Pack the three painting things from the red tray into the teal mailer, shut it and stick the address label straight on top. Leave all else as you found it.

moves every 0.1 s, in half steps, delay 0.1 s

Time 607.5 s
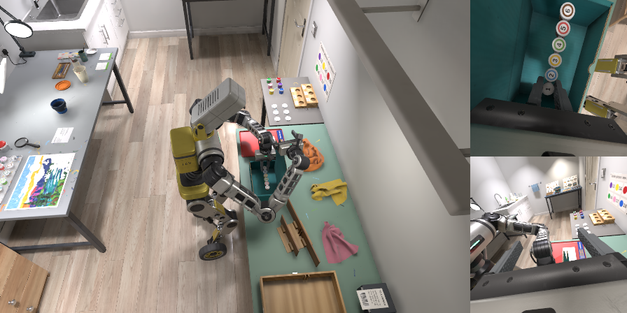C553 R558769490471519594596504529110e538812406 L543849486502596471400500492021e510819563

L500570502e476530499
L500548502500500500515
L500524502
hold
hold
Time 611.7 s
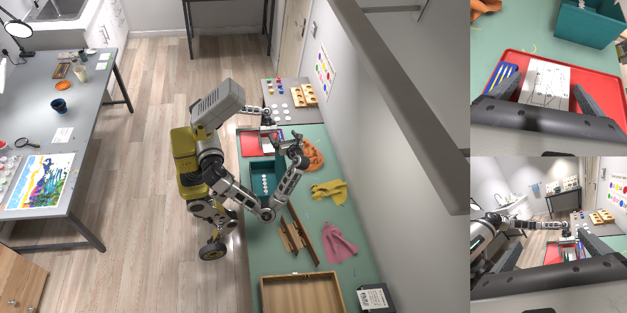C553 R558769490471519594596504529110e538812406 L555861545508565424401500490105e479823594

hold
L500498500500500500460
L500498500500500500460
L500500500500500500460
hold
L500500500500500500460
L500500500500500500490
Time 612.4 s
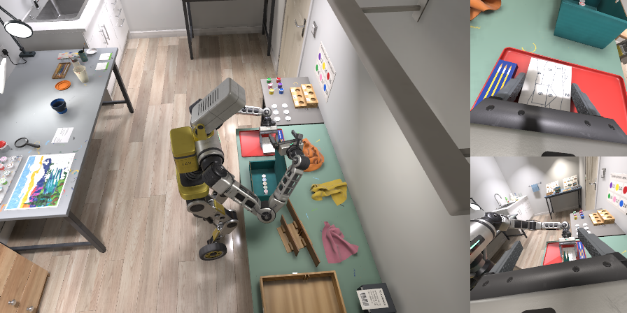C553 R558769490471519594596504529110e538812406 L555861545508565424401500490089e479823595

L500500500500500500490
L500500500500500500490
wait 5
L502470500
L498440496
L487424485
L473424469500502502500
L456438448500504502500e484496509
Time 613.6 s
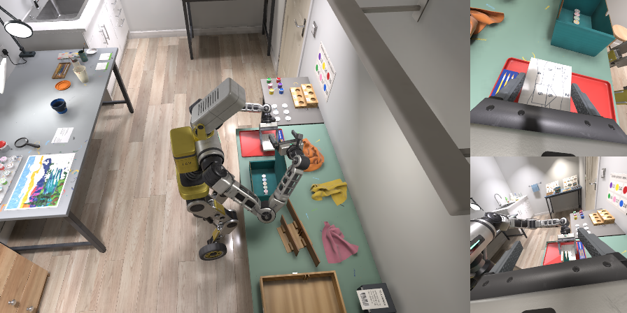C553 R558769490471519594596504529110e538812406 L553848543508565425401500489089e478818598

L443456436498504500500
L445468438
L454474450500504500500
L473486471
hold
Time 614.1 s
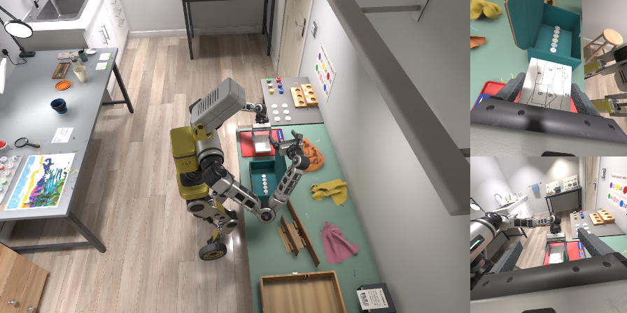C553 R557769490471519594596504529110e538812406 L540838528506565425400500493089e473819600

hold
hold
L503500468
L505500432
L508500408
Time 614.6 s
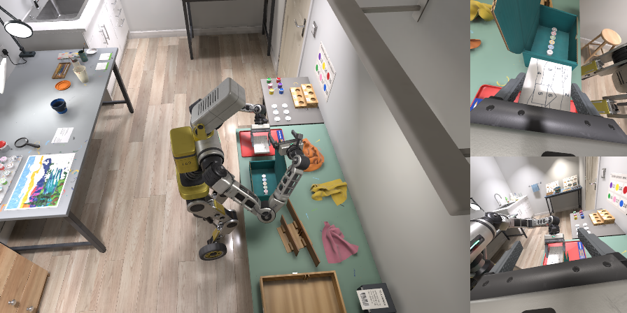C553 R557769490471519594596504529110e538812406 L540838523505565424400500493089e477821597

L508500396
L507498392498498500500
L509498392
L509500392
L509504392
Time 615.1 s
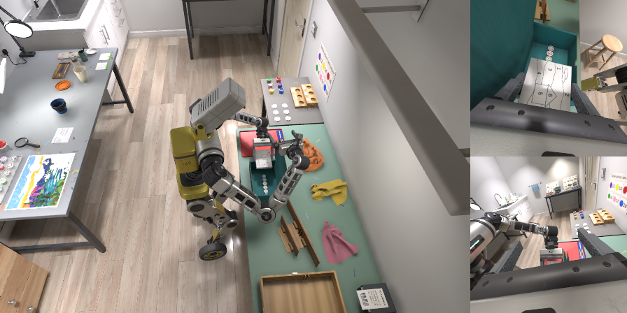C553 R557769490471519594596504529110e538812406 L542838493505565424400499492089e492827581

L506520402
L505538418
L504562452
L501576482
L500568498
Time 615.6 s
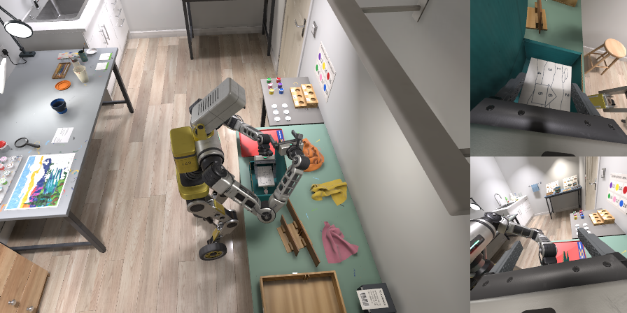C553 R558769490471519594596504529110e538812406 L543848472505565424400499492089e495832568

L500550502500500500513e480518493
L500526502
L500508500
hold
hold
